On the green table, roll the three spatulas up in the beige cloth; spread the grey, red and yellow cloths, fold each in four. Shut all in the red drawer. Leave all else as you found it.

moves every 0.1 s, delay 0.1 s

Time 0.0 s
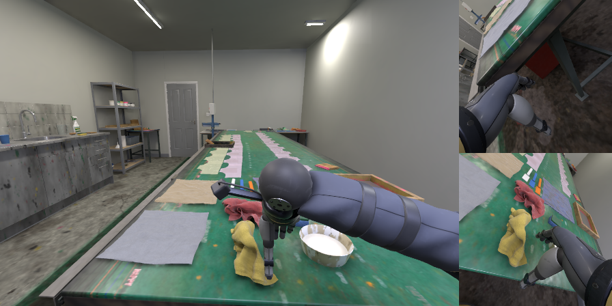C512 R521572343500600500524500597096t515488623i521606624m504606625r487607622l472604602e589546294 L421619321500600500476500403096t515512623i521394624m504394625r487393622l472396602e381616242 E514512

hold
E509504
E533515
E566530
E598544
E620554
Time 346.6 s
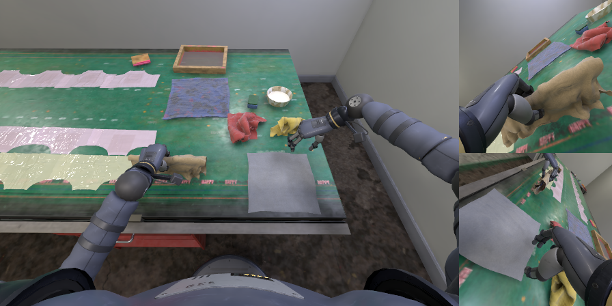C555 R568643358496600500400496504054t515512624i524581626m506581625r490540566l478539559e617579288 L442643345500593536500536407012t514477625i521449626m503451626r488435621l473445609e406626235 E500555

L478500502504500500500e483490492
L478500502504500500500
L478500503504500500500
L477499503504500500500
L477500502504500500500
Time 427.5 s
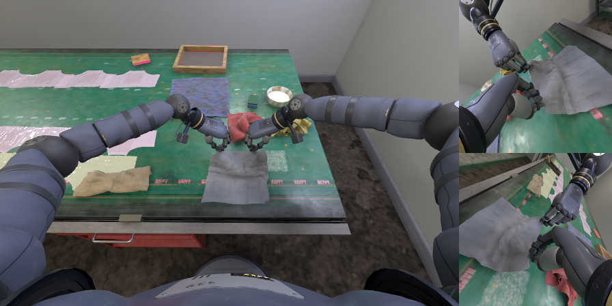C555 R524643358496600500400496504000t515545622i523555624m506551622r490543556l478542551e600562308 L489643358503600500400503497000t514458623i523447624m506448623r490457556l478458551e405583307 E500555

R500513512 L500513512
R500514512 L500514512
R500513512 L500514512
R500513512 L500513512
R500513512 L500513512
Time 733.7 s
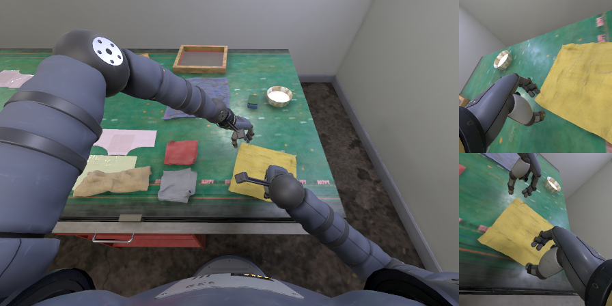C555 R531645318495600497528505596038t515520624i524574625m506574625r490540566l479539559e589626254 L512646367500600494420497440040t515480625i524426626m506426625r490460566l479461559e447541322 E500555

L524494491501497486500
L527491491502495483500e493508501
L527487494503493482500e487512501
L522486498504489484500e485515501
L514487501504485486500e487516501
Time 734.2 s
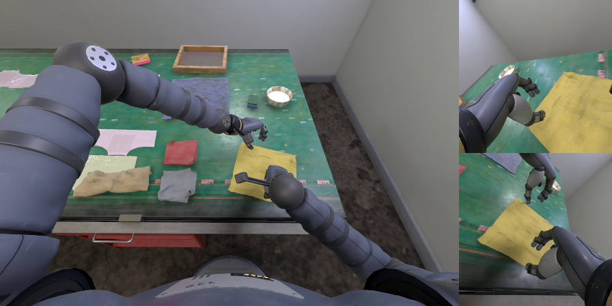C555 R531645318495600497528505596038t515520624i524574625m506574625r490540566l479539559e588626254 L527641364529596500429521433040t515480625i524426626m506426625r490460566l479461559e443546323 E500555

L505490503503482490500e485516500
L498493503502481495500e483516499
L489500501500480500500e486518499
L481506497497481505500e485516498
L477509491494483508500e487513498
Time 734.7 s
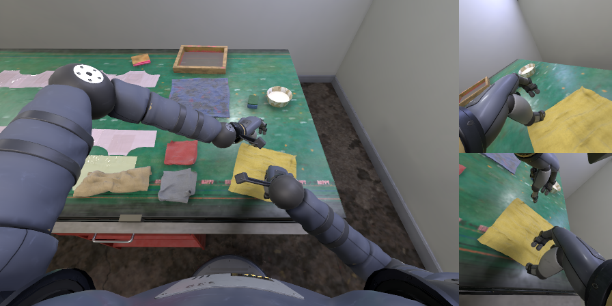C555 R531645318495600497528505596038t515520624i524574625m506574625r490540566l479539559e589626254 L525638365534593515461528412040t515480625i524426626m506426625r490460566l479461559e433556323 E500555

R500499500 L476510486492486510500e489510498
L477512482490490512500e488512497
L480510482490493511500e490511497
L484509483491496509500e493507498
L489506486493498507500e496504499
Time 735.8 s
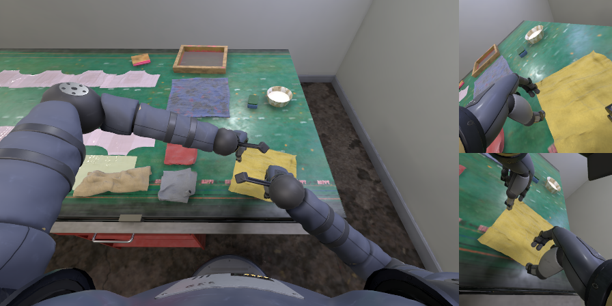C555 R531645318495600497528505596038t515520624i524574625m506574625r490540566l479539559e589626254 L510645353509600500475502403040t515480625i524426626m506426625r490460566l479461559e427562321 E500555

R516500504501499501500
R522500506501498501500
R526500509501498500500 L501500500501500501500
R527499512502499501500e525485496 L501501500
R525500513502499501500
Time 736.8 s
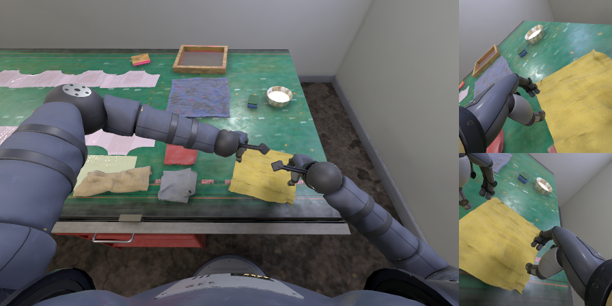C555 R554645331493600502525500597038t515520624i524574625m506574625r490540566l479539559e607615250 L511646354509600501475503403040t515480625i524426626m506426625r490460566l479461559e428563321 E500555

R514508521502500501500 L500506500
R510509519 L500506500
R506507515501500500500 L499505500
R503503508
hold
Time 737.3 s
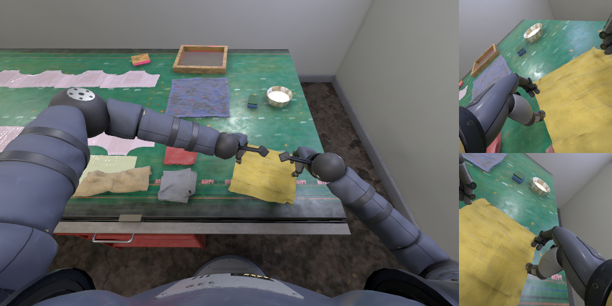C555 R559649340492600504525498597038t515520624i524574625m506574625r490540566l479539559e608614252 L510649353509600500475503403040t515480625i524426626m506426625r490460566l479461559e428565321 E500555

hold
R500500499
hold
R500502500 L500502500
R500506500 L500506500
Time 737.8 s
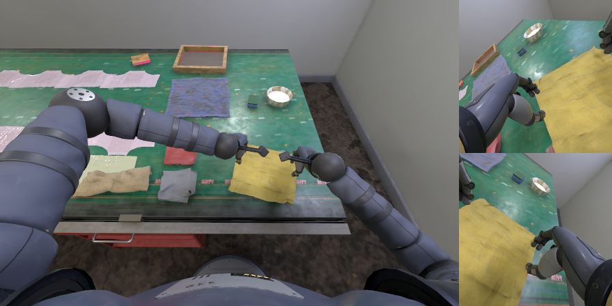C555 R559649340492600504525498597038t515520624i524574625m506574625r490540566l479539559e608614252 L510649354509600501475503403040t515480625i524426626m506426625r490460566l479461559e428565321 E500555

R499510499 L501510500
R499513499 L501513500500499500500
R500515499 L500515501
R500515500 L500515501e504508499
R500513500501500500500 L501514500499500499500e504507499
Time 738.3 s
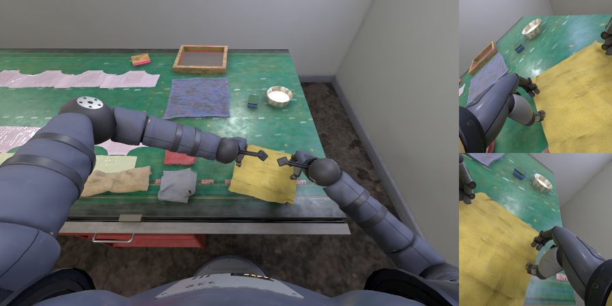C555 R559655340492600504525498597038t515520624i524574625m506574625r490540566l479539559e607615251 L510655354509600501476503403040t515480625i524426626m506426625r490460566l479461559e429569320 E500555

R500511499 L501511500e500511497
R500507499 L500506501500500500500e498510497
L499503500
hold
hold
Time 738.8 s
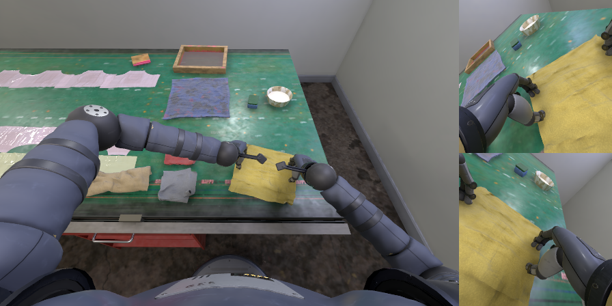C555 R559660340492600505525497597038t515520624i524574625m506574625r490540566l479539559e606616249 L511659354509600500476502403040t515480625i524426626m506426625r490460566l479461559e430573319 E500555

hold
R500501500
R500502500 L500502500
R499504500 L500503500
R499505500 L501503500
R500506500 L501504500
L500504500
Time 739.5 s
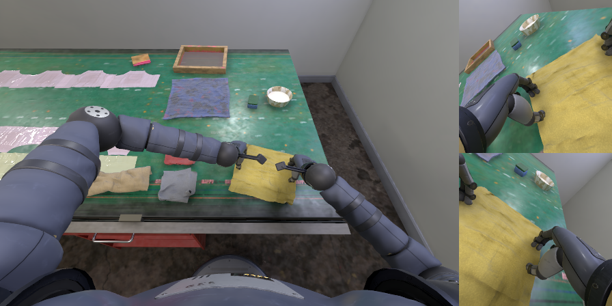C555 R559660340492600505525497597038t515520624i524574625m506574625r490540566l479539559e606616249 L511660355509600500476502403040t514480625i524426626m506426625r490460566l479461559e430574320 E500555

R500505500t500499501 L500505500t501500500
Lm500501500
Lt502500500
hold
Rt501498500
hold
Rt501497500 Lt502500500
Rt501508500i500492500m500492500 Lt501492500i500509500m500508500
Rt500511500i500488500m500489500 L500504500t501489500i500512500m500512500
Rm500489500 Lt501491500i500508500m500506500
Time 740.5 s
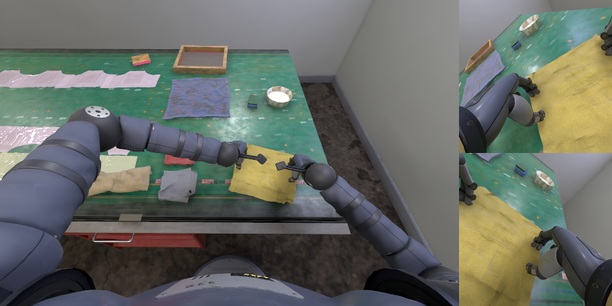C555 R559660340492600505525497597037t515521624i524572625m506573625r490540566l479539559e606616250 L511660355509600500476502403039t514480624i524428626m506426625r490460566l479461559e430574320 E500555

Rt501509498i499497499m500497499r500500499 L500505501t501490498i500504498m500504498r500500499
R501506502500501500500t502519495i499494498m500494497r500500497l500500498 Lt502481495i499507497m499507497r500500497l500500498
R501505503t503526492i499491497m500491496 Lt503475493i499510497m499510496l501500497
Rr500500497l500500497 Lt503479494r500500497
R501503502t501511497r500500497 L500503502m500505499r500500497l501499497
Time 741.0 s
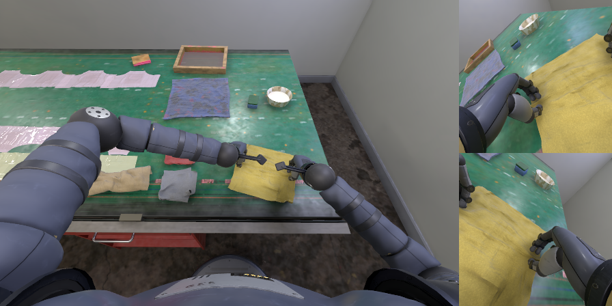C555 R558661340492600504525498597006t515538621i523558623m506559623r490540564l479540558e605617249 L511661354509600500476502403007t515463621i523442623m506439623r490460564l479461558e430574320 E500555

R500503499i499496499r500500497l501500498 Li499504499m500503500r500500497
Rt501505499i499497499m499498500r500500497l501501498 L500503499t501494498m500503500r500500497l500500498
R500504500t500503500i500497500m499498501r500500497l500501498 L500504500t500496499i499504499m500503500r500500497l500500498
R500505500t500500501i500498500m500499501l500500498 Lt500498500i500503500m500502501l500500498
Rt500497501m500500501r500501497l500500498 L500505499t500500501i500502500m500501501r500499498l500499498
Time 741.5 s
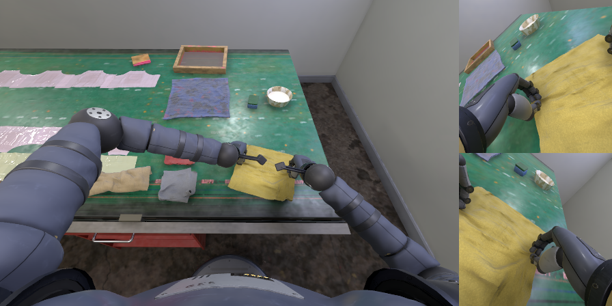C555 R558661340492600505525497597000t516543621i523557624m506557622r490540560l479540554e605617249 L511661355509600500476503403000t516458621i523443623m506442622r490460559l479460554e430575319 E500555

Rt500496501i500499500m500501501r500501498l500501498 Lt500502501i500501500m500500501
Rt500495502i500500501m500502502r500502500l500501499 L500505499t499503502i500500501m500499502l500499499
Rt499495502i500501501l500500501 Lt499505502m500498502r499498500l500499500
Rr499500503l500499503 Lt499506502i501499501r499499501l500500502
Rr499499503 Lr500500503
Rt499495502r500499503l501499503 Lr500501503l501501503
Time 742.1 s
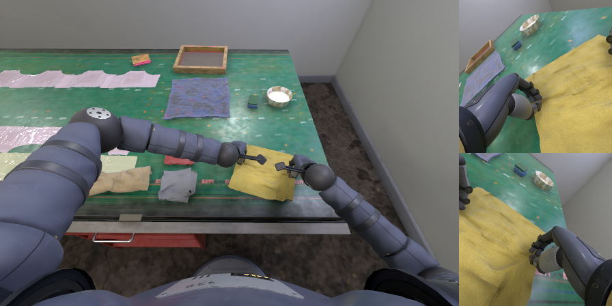C555 R558661341492600506525497597001t516540622i523556625m506556623r490541559l478540554e605617249 L511661355509600501476503403001t516459622i523444625m506443623r490458558l478459553e430575320 E500555

Rt500499501i500499500m500501501r500500503 Lt500501501i500501500m500500501r500501503l501501503
Rt501506498i500496499m500498500r500500501 Lt500494499i499504499m500503500r500500501l501500501
Rt501513495i499492497m500494498r500501498l500501498 L500505499t501487495i498508497m500506498r500499498l500500498
R500505499t501514494i499492497m500493498 Lt501486495i498509497m500507498
R500505499r500500497 L500505499t501486494r500500497
Rt502514495r500501497l500501498 Lr500499497l500499498
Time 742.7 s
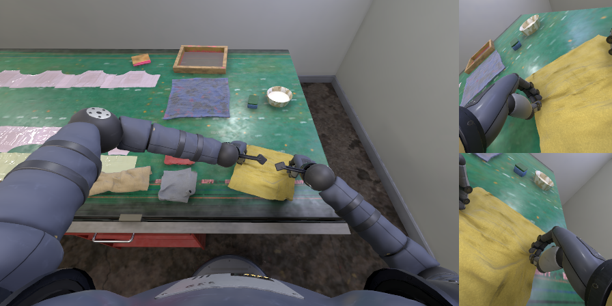C555 R558661341492600506525497597000t516542622i523555624m506554623r490541560l479540554e605617249 L511661355509600501476503403000t516459622i523444625m506444623r490458560l479460554e430575320 E500555

Ri498492497 Li499510496m500507497
Rm499494498r500501498l500501498 Ll500499498
Rt502514494i498491497r500501498 L500504499t501485494r500499499l500499499
hold
R501506499m500493497l500500499 L500505499
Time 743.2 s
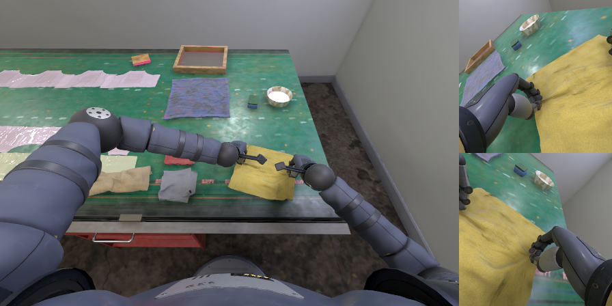C555 R558661341492600506525497597000t515542622i523555625m505554623r490543556l478542551e605617249 L511661355509600501476503403000t516458622i524445625m506445623r490457556l478458551e430575319 E500555

hold
hold
Rt502515494
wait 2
R500504499 L500503499
R500502499 L500501499
R500500500i498490496 L500499499
R501497500 L500496499m499507497
R501494500 L500493500
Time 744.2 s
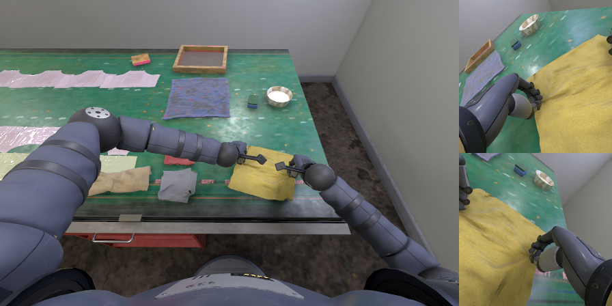C555 R558660340492600505525497597000t515542622i523555625m506554623r490543556l478542551e605617249 L511660354509600500476502403000t515457622i524446625m506445623r490457556l478458551e430574319 E500555

R500493500 L500493500
R499493500 L500494500
R500493500 L500494500
R500493500 L500493500
R500494500 L500493500
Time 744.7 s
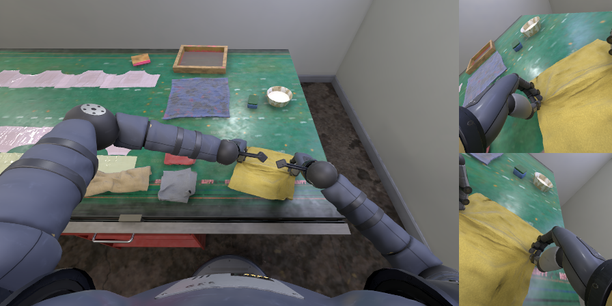C555 R558657340492600505525498597000t515542622i523555625m506554623r490543556l478542551e606616249 L511657354509600500476502403000t515457622i524446624m506445623r490457556l478458551e429572319 E500555

R500494500 L500493500
R500494500 L500494500
R500494500 L500494500
R500494499 L500494500
R500494499 L500495500e499494501
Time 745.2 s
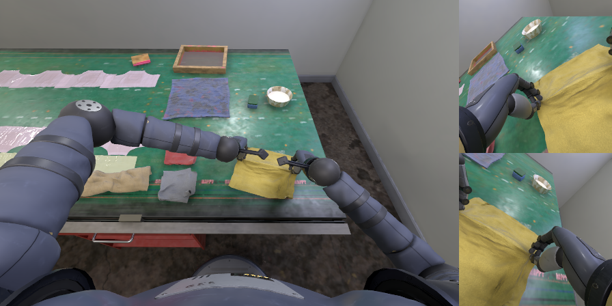C555 R558653340492600505525498597000t515542622i523555625m506554623r490543556l478542551e606616250 L511653354509600500476502403000t515457622i524446624m506445623r490457556l478458551e428570320 E500555

R500496500 L499496500e499494501
hold
R500500500
hold
hold
R500495500 L500496500
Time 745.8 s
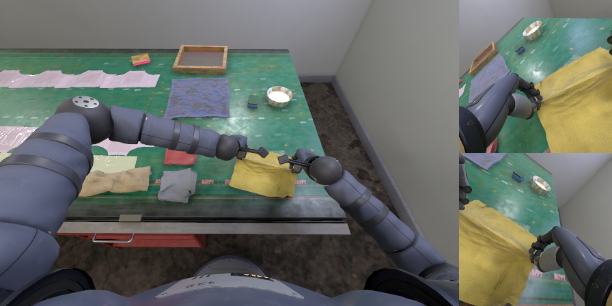C555 R558652340492600505525498597000t515542622i523555625m506554623r490543556l478542551e607615251 L511652354509600500476502403000t515457622i524446624m506445623r490457556l478458551e428569320 E500555

R500491500 L500491500501500500500
R500487501501499499500 L500487500
R499484501502499499500 L499484501501499500500
R499482502 L499482501502499499500
R499483502501499500500 L499483500e496489501
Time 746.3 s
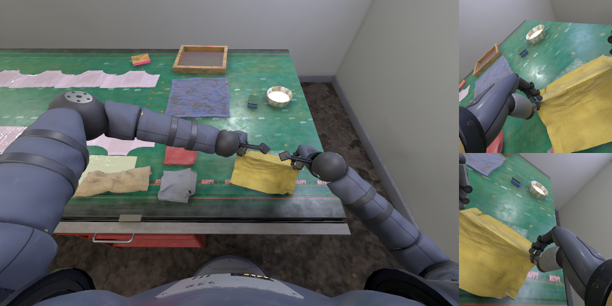C555 R558644341493600506525496597000t515542622i523555625m506554623r490543556l478542551e607614253 L511644355510600502477504403000t515457622i524446624m506445623r490457556l478458551e426565320 E500555

R499483502502499499500 L498484501502500500500e496488501
R498483503502499499500 L498484501502499500500e497489501
R498482504502499500500 L497483500502498500500
R497481504503499500500 L497481501503498499500
R497481504503498499500 L496481501503498499500
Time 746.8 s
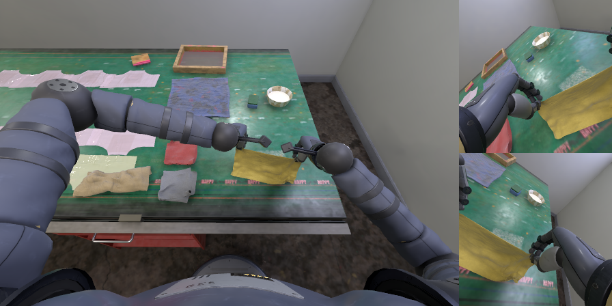C555 R557635342493599510523492597000t515542622i523555625m506554623r490543556l478542551e608613256 L509635355510599506479508403000t515457622i524446624m506445623r490457556l478458551e424560321 E500555

R496482505503498499500 L495482501503498500500
R495485507503498500500e501496509 L494485501503497500500
R494490507503497500500 L493490501503497499500
R494494508503497499500 L492494501503497499500
R491498508502497499500 L490497501502497500500
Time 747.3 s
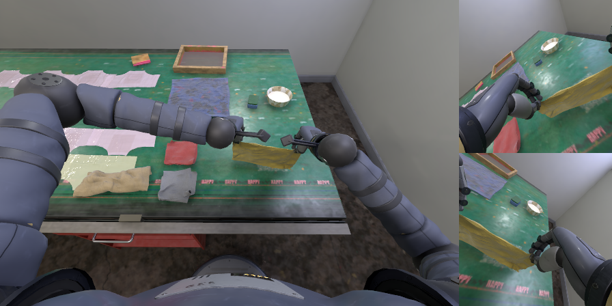C555 R555627346494599515518486597000t515542622i523555625m506554623r490543556l478542551e608612260 L506628356511599513484514402000t515457622i524446624m506445623r490457556l478458551e421557320 E500555

R489499510502497500500 L487499502502496500500
R487499511503496500500 L486499503502495500500e493498498
R485499511503495500500 L485500503502495500500e491499497
R485499511502496500500 L484499504503496500500e491499497
R485500512502497500500 L484500503502496500500
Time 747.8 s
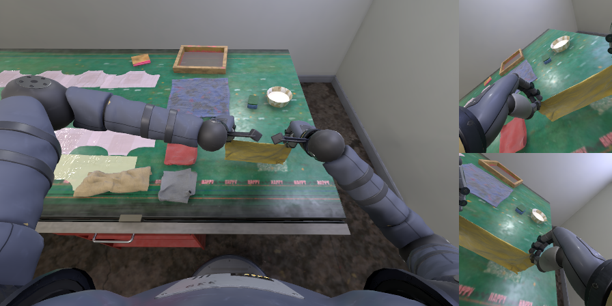C555 R548627352493598519511481598000t515542622i523555625m506554623r490543556l478542551e604613265 L499627357510598518492518402000t515457622i524446624m506445623r490457556l478458551e416557319 E500555

R485500512502496500500 L484500504502496500500
R487499512503497500500 L486500505502496500500
R487501510502497500500 L487502504502497500500
R488502510502497500500 L487502505502497500500
R488503510502498500500 L487503506501497500500
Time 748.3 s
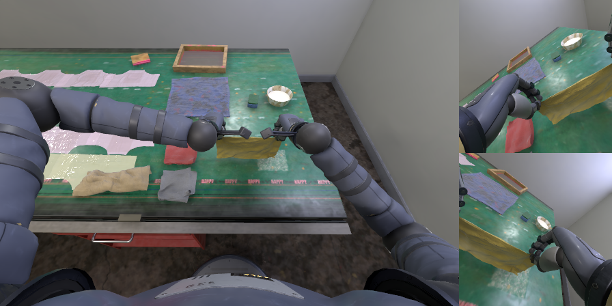C555 R540626359492597523505478597000t515542622i523555625m506554623r490543556l478542551e598615271 L491626360509597522499523403000t515457622i524446624m506445623r490457556l478458551e411556317 E500555

R489503509502498500500 L489503505501498500500
R492502507 L493502504501499500500
L497501502
L499500500
Le500497500
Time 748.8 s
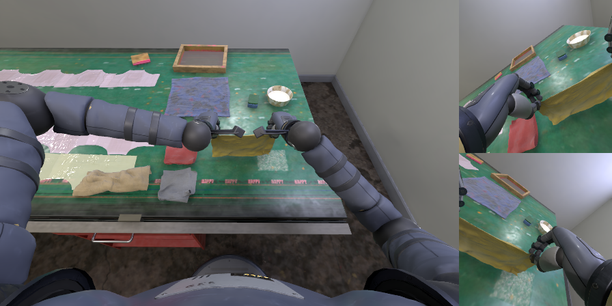C555 R536627362492597524502476597000t515542622i523555625m506554623r490543556l478542551e595616274 L487627362508597524501524403000t515457622i524446624m506445623r490457556l478458551e408557315 E500555

R500500500
hold
hold
hold
hold
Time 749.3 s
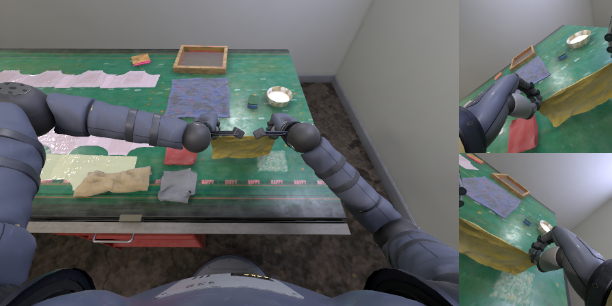C555 R536629362492597524502476597000t515542622i523555625m506554623r490543556l478542551e595616273 L487629362508597524501524403000t515457622i524446624m506445623r490457556l478458551e408558315 E500555

L500499500
hold
hold
hold
hold
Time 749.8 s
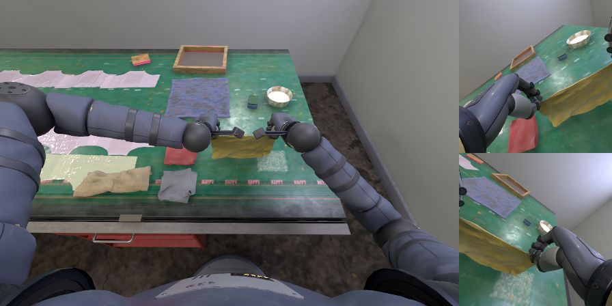C555 R536628362492597524502476597000t515542622i523555625m506554623r490543556l478542551e595616274 L487628362508597524501524403000t515457622i524446624m506445623r490457556l478458551e408558316 E500555

hold
hold
R500504501501500500500 L500504501502500500500
R500508502503500500500 L500508502504499500500
R500510502505500500500 L500511502505499500500
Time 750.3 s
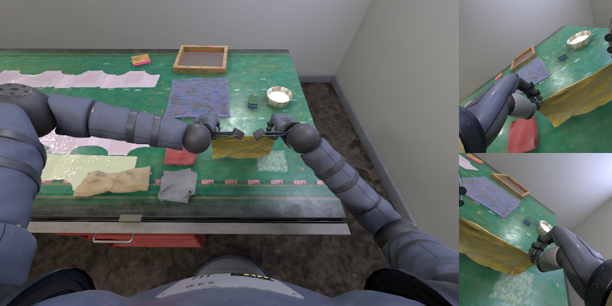C555 R536630363492596526502474597000t515542622i523555625m506554623r490543556l478542551e595616273 L487630363508596526502526403000t515457622i524446624m506445623r490457556l478458551e408559316 E500555

R500511500505501500500 L500511501505500500500
R500510497504501500500 L500510498505500499500
R499508494504500500500 L500507494504499499500
R500506490503500500500 L500506489503499500500e502506500
R500505486503500500500 L500505486503500500500e501504500
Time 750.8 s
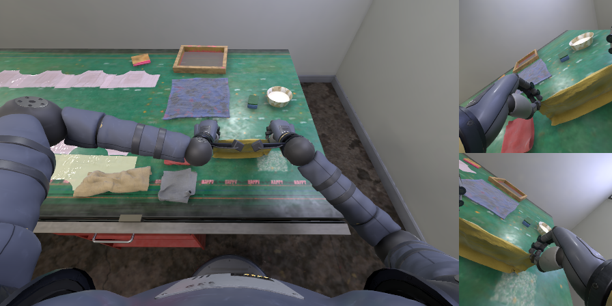C555 R536635362492594533503467594000t515543622i523555625m506554623r490543556l478542551e595619267 L487635362509594534503534406000t515457622i524446624m506445623r490457556l478458551e409565315 E500555

R500504483503500500500 L501504484503500500500e500507499
R500504482502500500500 L500504483502500500500e501507499
R500505483502501500500 L500505482502500500500
R500505484502501500500 L500506483502500500500
R500506486503500500500 L500506485502500500500
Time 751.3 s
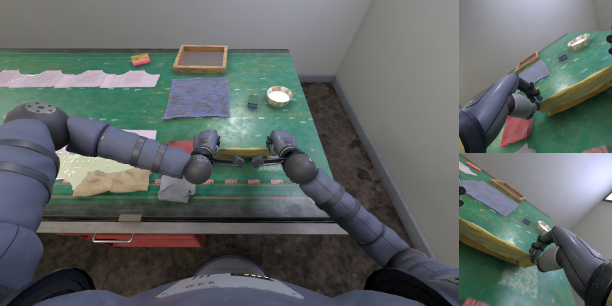C555 R536637353492592538504462593000t515543622i523554625m506554623r490543556l478542551e597621258 L487637353509592538503538408000t515457622i524446624m506445623r490457556l478458551e410568315 E500555

R500507487503500500500e505499485 L500507487503500500500
R500508487502500500500 L500508488503499500500
R500508488503500500500 L500508488503499500500
R499509488503500500500 L500509488503500501500
R500510488503500500500 L500509488503500500500e506508500
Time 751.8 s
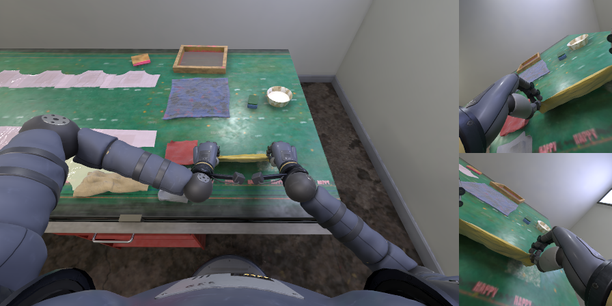C555 R536642345493590543504457590000t515543622i523554625m506554623r490543556l478542551e598622248 L487642345508589544504544410000t515457622i524446624m506445623r490457556l478458551e411575313 E500555

R500510488503500500500 L500510488503500500500
R500510488503501500500 L500509489503500500500
R500509489503501500500 L500510489503499500500
R500509489503500500500 L500509488503499500500
R500509488502500500500 L500509488503500500500e501516494
